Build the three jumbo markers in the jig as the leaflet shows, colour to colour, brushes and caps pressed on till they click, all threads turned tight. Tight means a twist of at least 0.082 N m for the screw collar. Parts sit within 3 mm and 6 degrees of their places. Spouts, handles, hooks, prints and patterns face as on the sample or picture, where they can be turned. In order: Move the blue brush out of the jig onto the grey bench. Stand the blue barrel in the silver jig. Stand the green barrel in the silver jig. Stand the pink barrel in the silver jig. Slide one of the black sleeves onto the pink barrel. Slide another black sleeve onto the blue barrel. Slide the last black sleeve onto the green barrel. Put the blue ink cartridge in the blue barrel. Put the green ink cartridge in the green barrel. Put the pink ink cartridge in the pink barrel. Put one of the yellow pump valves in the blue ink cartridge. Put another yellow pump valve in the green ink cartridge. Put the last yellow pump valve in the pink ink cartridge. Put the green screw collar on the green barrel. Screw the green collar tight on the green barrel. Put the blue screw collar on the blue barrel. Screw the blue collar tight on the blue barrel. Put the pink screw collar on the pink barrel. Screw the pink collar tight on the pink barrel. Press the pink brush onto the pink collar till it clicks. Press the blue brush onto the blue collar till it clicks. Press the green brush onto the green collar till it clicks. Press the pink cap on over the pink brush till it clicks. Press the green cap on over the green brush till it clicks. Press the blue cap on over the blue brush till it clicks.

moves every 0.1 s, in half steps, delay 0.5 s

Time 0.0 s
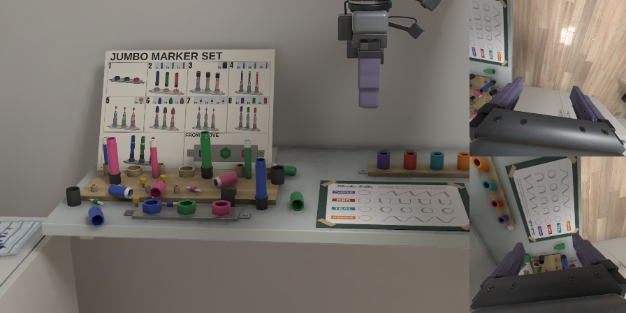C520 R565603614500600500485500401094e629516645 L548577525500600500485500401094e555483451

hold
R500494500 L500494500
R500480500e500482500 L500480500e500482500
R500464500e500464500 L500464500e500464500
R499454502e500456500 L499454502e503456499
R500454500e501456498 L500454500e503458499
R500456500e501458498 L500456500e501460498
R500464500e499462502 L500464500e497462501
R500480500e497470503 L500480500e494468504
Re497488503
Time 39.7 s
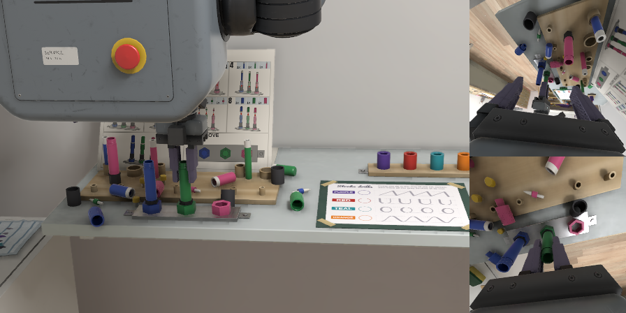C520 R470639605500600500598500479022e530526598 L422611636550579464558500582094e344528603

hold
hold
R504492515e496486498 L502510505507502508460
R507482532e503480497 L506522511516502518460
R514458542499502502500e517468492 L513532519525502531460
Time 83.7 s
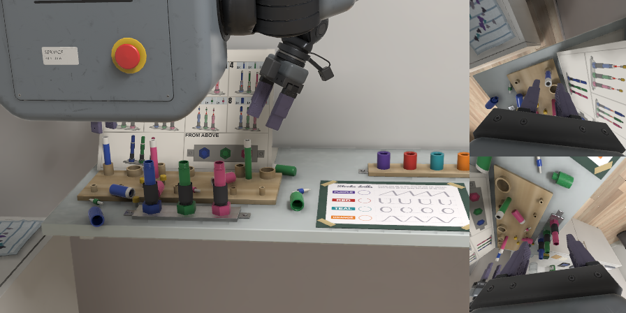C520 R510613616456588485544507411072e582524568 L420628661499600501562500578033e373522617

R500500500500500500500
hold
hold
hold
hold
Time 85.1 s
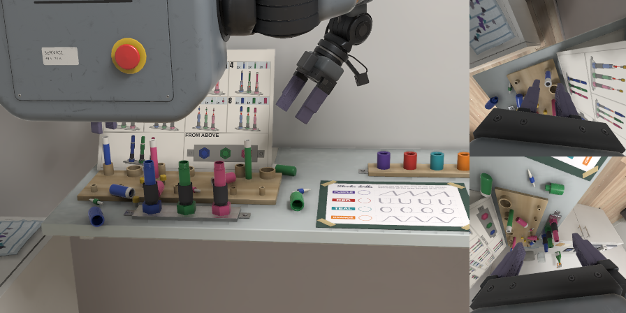C520 R525610620442579480532500405094e585526565 L420629661499600501562500578033e373523617

L500500500500500500477
hold
hold
hold
hold
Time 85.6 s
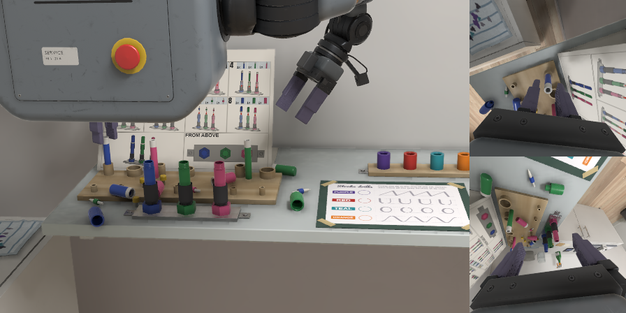C520 R525610620442579480532500405094e585526565 L421634661499600500562500579033e373528618

hold
hold
L500500500500500500494
hold
L500500500500500500504
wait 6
L500480500
L501458498
L505432489500506500500
L514418475500512500500
L529430452500520500500
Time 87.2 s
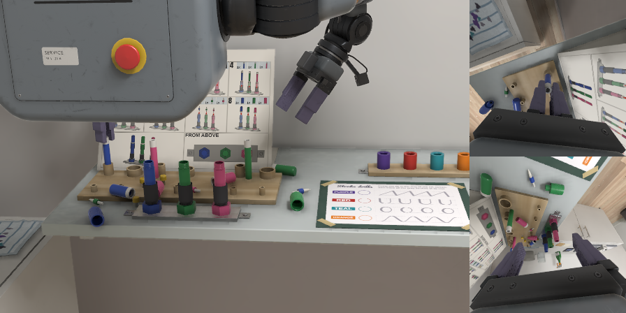C520 R525610620442579480532500405094e585526565 L421634661499600500561500579014e373528618

L541450431498528499500e496458489
L546462420498532499500e503466493
L549464417500534500500e507472494
L549466417499536502500
L547468416497536501500
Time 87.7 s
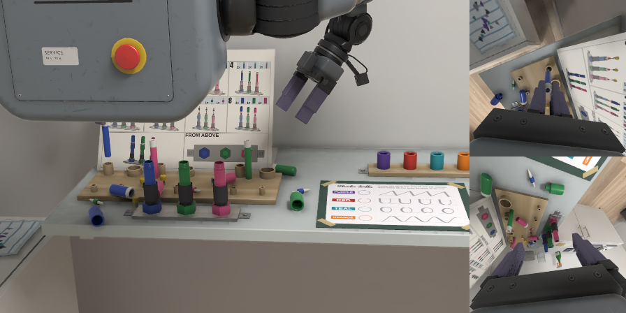C520 R525610620442579480532500405094e585526565 L422620658500600501565500576014e370520616

L550474415498534499500
L551482413500536500500
L551496413500536500500e546486506
L549508417498534499500e549492507
L537512433498526499500
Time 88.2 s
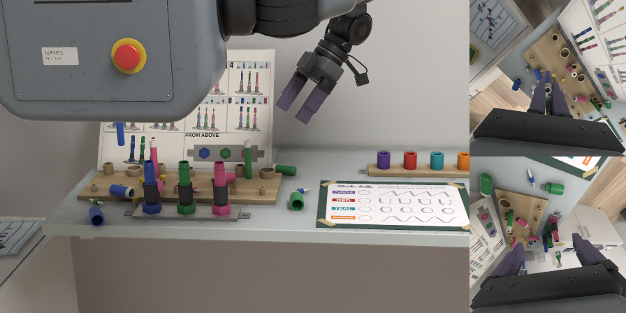C520 R525610620442579480532500405094e585526565 L435608637499600501585500552014e371511613

L525510456500518500500
L512504479500510500500
hold
L500500500
hold
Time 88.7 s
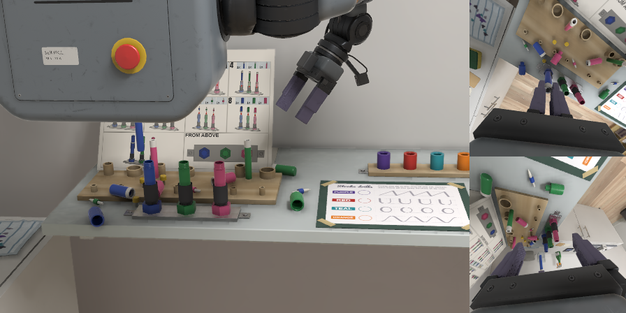C520 R525610620442579480532500405094e585526565 L447605615500600501597500524014e381507615

hold
hold
hold
hold
L499508502497500501500
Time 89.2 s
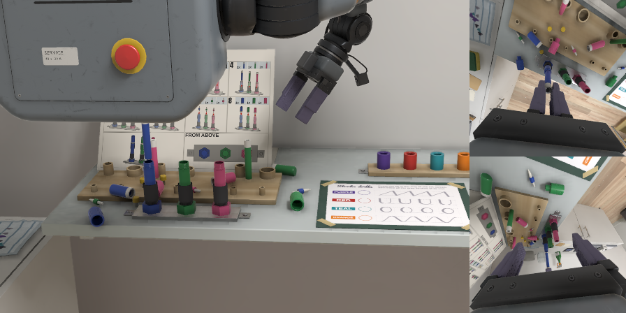C520 R525610620442579480532500405094e585526565 L452607607500600501599500512014e385507615

L499518502
L500526500
L500534500
L500546500
L500554500
L500558500
L500554500e509532509
L500542500e508522506
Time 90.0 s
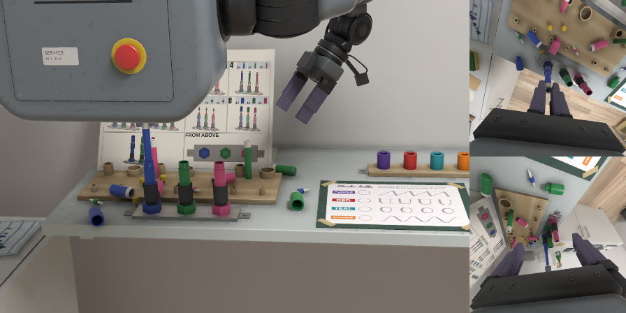C520 R525610620442579480532500405094e585526565 L452610607499600500599501512014e386510616

L500528500e507516503
L500514500e504506502
hold
hold
L500500500498500499516
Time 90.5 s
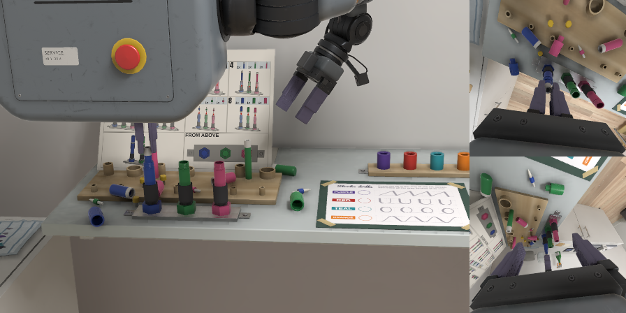C520 R525610620442579480532500405094e585526565 L452625607499600500599501512014e389519619

hold
L500500500500500500500
hold
hold
hold
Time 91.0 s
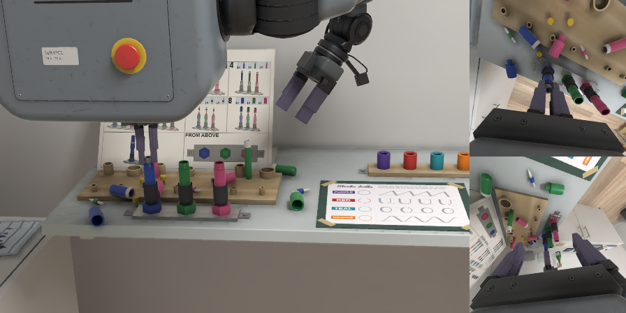C520 R525610620442579480532500405094e585526565 L452628607499600500599501512014e390521619

R491508511505498494460 L500480500
R478518523509494484460 L496460505499496497540
R462528540516488474460 L474454523490480489540
R452538553523484464500 L453458545481464480540
R445542558523482460460 L441464557474456475540
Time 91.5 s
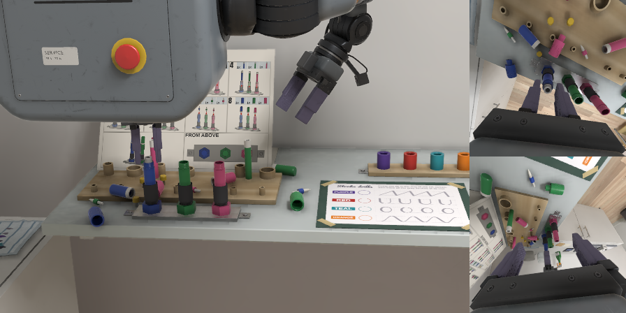C520 R525610620442579480532500405094e585526565 L452629607500600499599500512030e390521619

R446542559521480459460 L438470558470452473540
R450540561521480459471 L438474558467452476540
R453536555518480460500e384490566 L438476558464454479534
R462526544512484468500 L440478558463456481500
R475516530509490480500 L441484557462458482500
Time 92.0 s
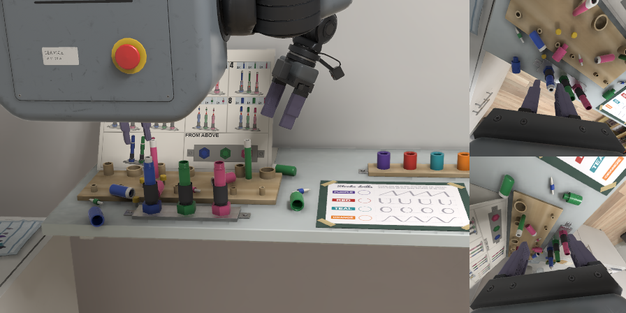C520 R516618630463592487542505410068e576525574 L445618614511599490595492531038e374518616

R492510514505496489500 L456490544466468487500
L471494531477478492500e495504496
L486498516489490495500
L496500505496498498500
hold
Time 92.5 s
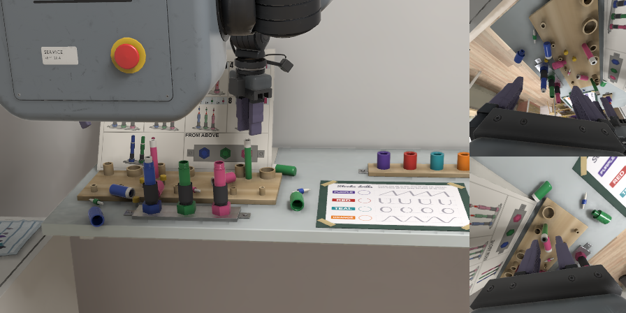C520 R503627645497600499559501419032e548522593 L428611630541586470569492572094e346525605

L501500498
hold
hold
hold
hold
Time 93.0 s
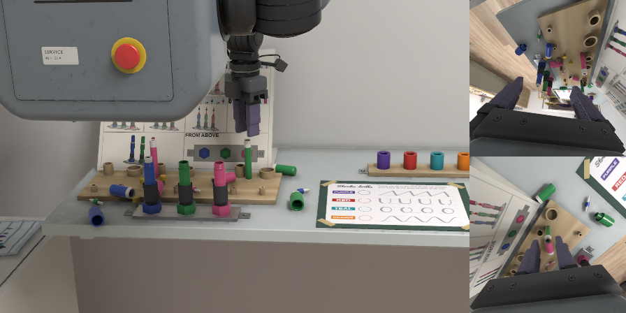C520 R503628646500600500559500420032e544523594 L422610636550579464558500582094e343527603

R498512499
R501522498
R501528498
R500524500
R500514500
R500506500
hold
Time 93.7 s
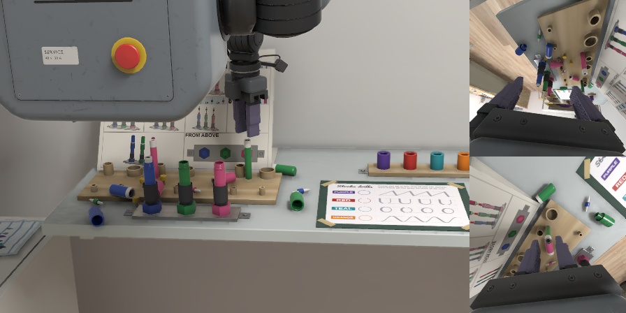C520 R503629646500600500559500420032e543523594 L422610636550579464558500581094e343527603

R498500499500498500477
hold
hold
hold
hold
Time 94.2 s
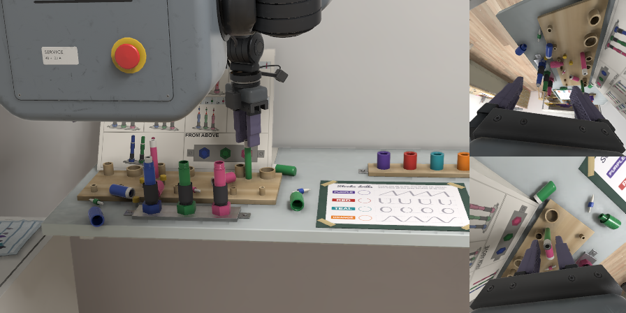C520 R503634646500600500559500420032e543527595 L422610636550579464558500581094e343527603

hold
hold
hold
R500500500500500500494
hold
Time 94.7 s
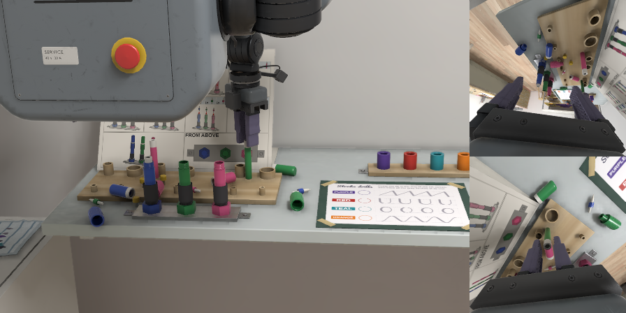C520 R503634646500600500560500420025e543527595 L422610636550579464558500581094e343527603

hold
R500500500500500500504
hold
R500490500
R497474497
R486458483500490500500
R468448459498476499500
R452446441498468499500
R447450434500464500500e498454490
R446456431500462500500e493454490
R444458430497462501500e488460492
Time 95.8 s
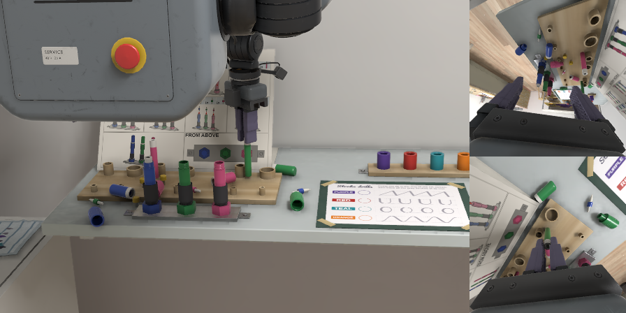C520 R502631645500600501560500420014e543525595 L422610636550579464558500581094e343527603

R444460430497462501500e483464494
R444460430500462500500
R442462429500462500500
R442466429498462499500
R452476441498468499500
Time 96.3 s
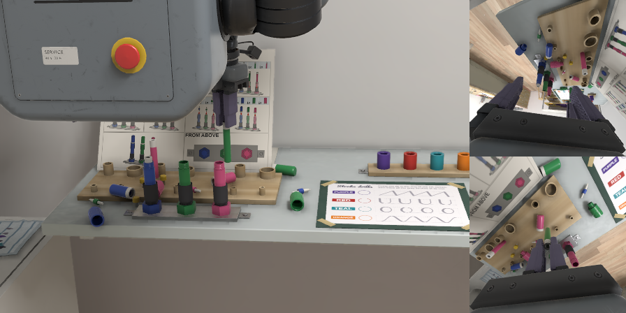C520 R490617629501600501581500442014e544513592 L422610636550579464558500581094e343527603

R469496462500480500500
R484506482499490502500
R494504493
hold
R500500500500500500500
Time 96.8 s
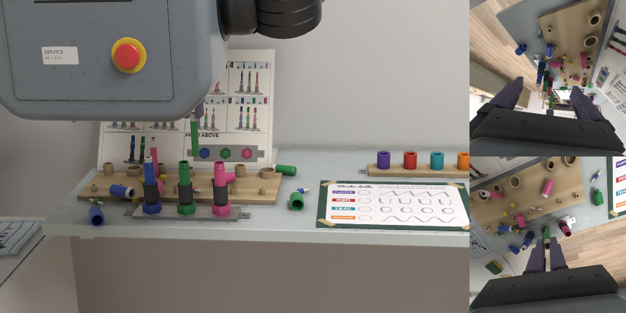C520 R474606610501600501597500475014e537504591 L422610636550579464558500581094e343527603

hold
hold
R502500501
hold
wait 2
R500508500501500498500
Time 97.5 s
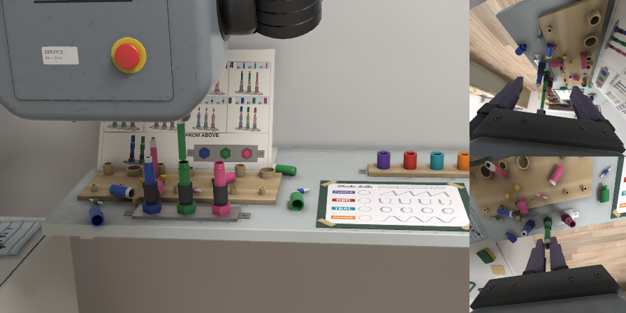C520 R470606604500600500599500485014e535503591 L422610636550579464558500581094e343527603

R499518502
R499528502
R500536500
R500546500e487522509
R500554500
R500558500
R500556500
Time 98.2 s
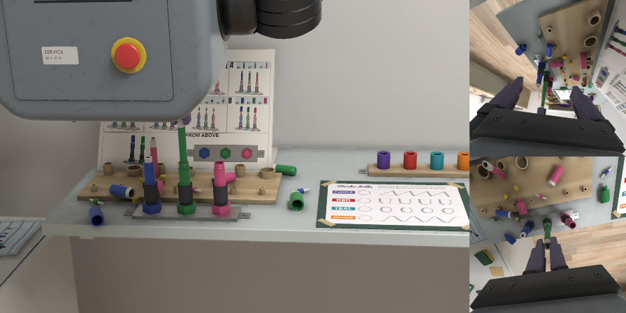C520 R470609605501600500599499485014e534504592 L422610636550579464558500581094e343527603

R500542500
R500528500
hold
R500502500
hold
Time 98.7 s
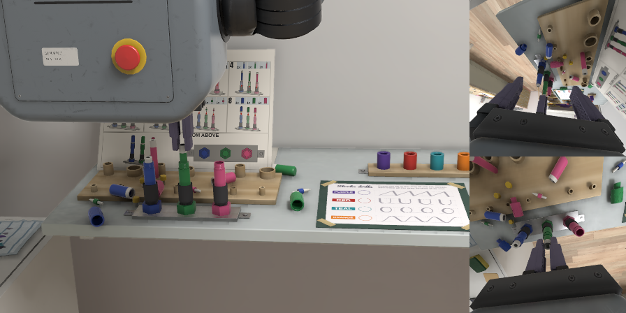C520 R470622604501600500599499485014e531512595 L422610636550579464558500581094e343527603

R500500500
R500500500500500500516
hold
hold
hold
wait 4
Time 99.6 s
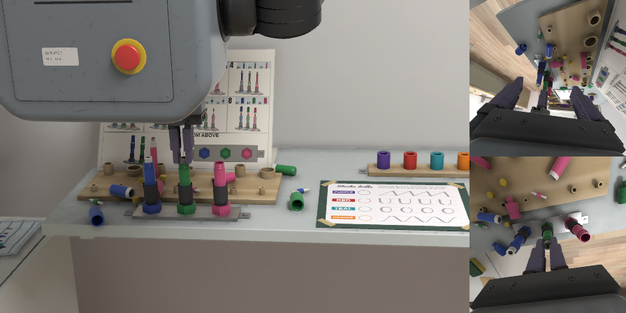C520 R470628604501600500599499485014e530517597 L422610636550579464558500581094e343527603

R500480500 L512508508506502505460
R505460503499504502500 L526518516515506511460
R539456511495520511500 L544528525524512520460
R570464519490538522540 L557538533531516528500
R588470525486548526540e641504446 L568542540534518531500
R589476526481550527540e630512437 L566542539532520535460
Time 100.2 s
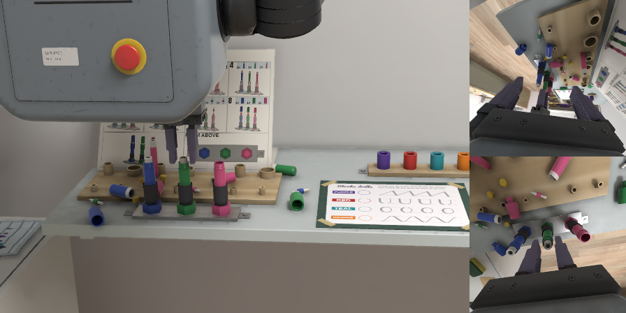C520 R470628604501600500599499485030e530517597 L422610636550579464558500581094e343527603

R589478526479550526540e618520431 L561540539530520536466
R591480527477550527540e601524428 L559536538529520533500
R590480528473550525533 L547528528523516526500
R591480527469548523500 L529518518514510517500
R589484526468546523500 L511508509507504510500
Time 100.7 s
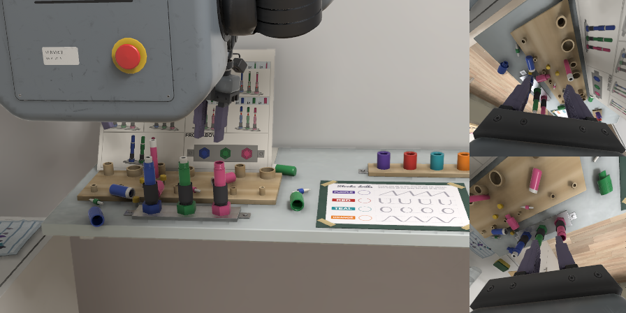C520 R485617609484599494589512456039e553514588 L436620645525595482570495571060e361525613

R589490527467544520500
R570492521471534515500
R546494515480522511500
R523498508489512506500
R507500503
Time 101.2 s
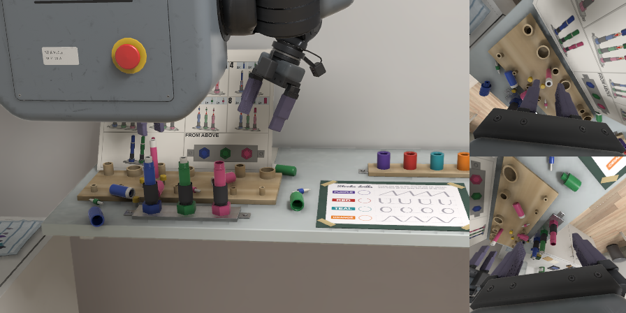C520 R511612616455588485554513417094e580520569 L449627652500600500580500560033e391523620

hold
hold
hold
hold
hold
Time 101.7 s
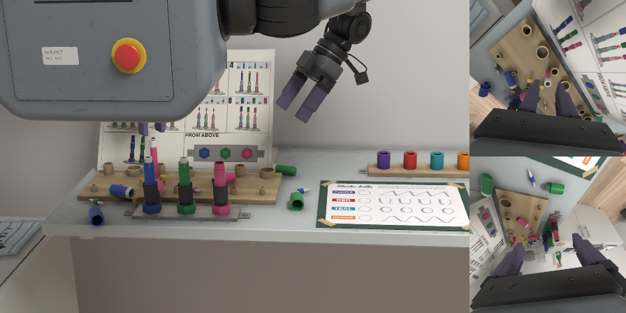C520 R525610621442579480532500405094e584525565 L449628652499600501580500560033e392523620

L500514500501500498500
L500526500
L498528499
L500524500
R500500500 L500516500
L500506500
hold
L500500500500500500476
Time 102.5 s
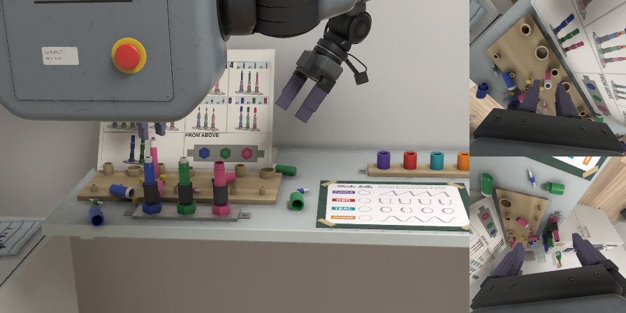C520 R525610621442579480532500405094e584525565 L449631652500600501580500560033e392525620

hold
hold
hold
hold
hold
hold
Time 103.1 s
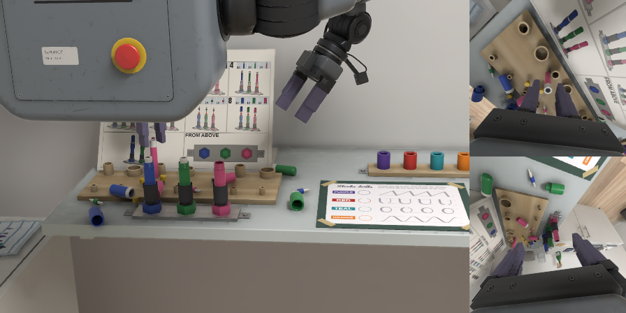C520 R525610621442579480532500405094e584525565 L449634652500600501580499560033e393528620

L500500500500500500495
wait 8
L501484498
L507466490500504500500
R500500500 L525454470500514500500
L542452447500524500500e516460494
L552454434500530500500e523458493
L554458430497532501500
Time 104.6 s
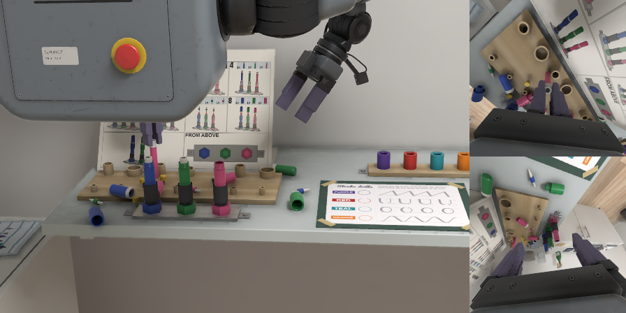C520 R525610621442579480532500405094e584525565 L449634652500600501580499560014e393528620

L555462428497532501500
L555464428500532500500
L555466428500532500500
L555468428500532500500
L556468427500532500500
